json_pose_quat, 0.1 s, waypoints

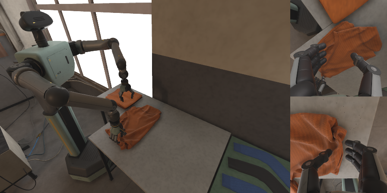R 569 -221 84, 0 1 -100, -45 -89 -1, 34, tips 0 -27 145, 23 25 146, 0 26 146, -23 26 147. L 550 110 207, 1 0 -100, 92 40 1, 65, tips 0 42 145, 23 -41 147, 0 -41 147, -23 -41 147. Base. Camera 901 -808 924, -16 79 -59, 98 17 -4
{"right": {"position": [0.569, -0.221, 0.084], "rotation": [0.004, -0.973, 0.229, 0.003], "gripper": 0.034, "thumb": [0.000, -0.027, 0.145], "index": [0.023, 0.025, 0.146], "middle": [0.000, 0.026, 0.146], "ring": [-0.023, 0.026, 0.147]}, "left": {"position": [0.550, 0.110, 0.207], "rotation": [0.004, 0.548, 0.836, 0.002], "gripper": 0.065, "thumb": [0.000, 0.042, 0.145], "index": [0.023, -0.041, 0.147], "middle": [0.000, -0.041, 0.147], "ring": [-0.023, -0.041, 0.147]}, "base": [0.000, 0.000, 0.000]}

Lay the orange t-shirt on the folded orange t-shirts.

{"right": {"position": [0.576, -0.207, 0.105], "rotation": [0.002, -0.973, 0.232, 0.004], "gripper": 0.046, "thumb": [0.000, -0.033, 0.145], "index": [0.023, 0.031, 0.146], "middle": [0.000, 0.031, 0.146], "ring": [-0.023, 0.031, 0.147]}, "left": {"position": [0.550, 0.111, 0.207], "rotation": [0.003, 0.551, 0.835, 0.001]}, "base": [0.000, 0.000, -0.001]}
